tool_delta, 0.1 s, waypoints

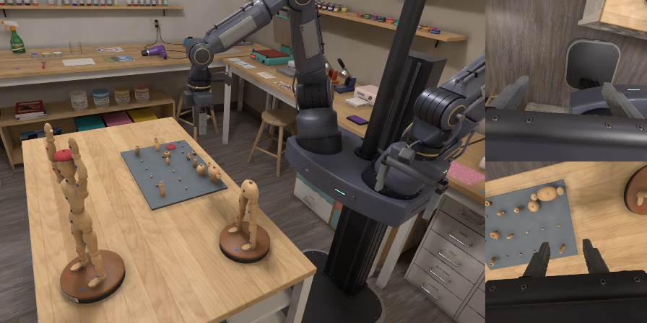R -101 446 925, 1 100 0, 41 0 -91, 48. L 401 441 604, 0 100 0, -60 0 80, 110. Base. Camera 707, 4 52 85, 100 -7 0

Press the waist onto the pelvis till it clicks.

R495471505500499501500 L500499500500500500500 B500500500
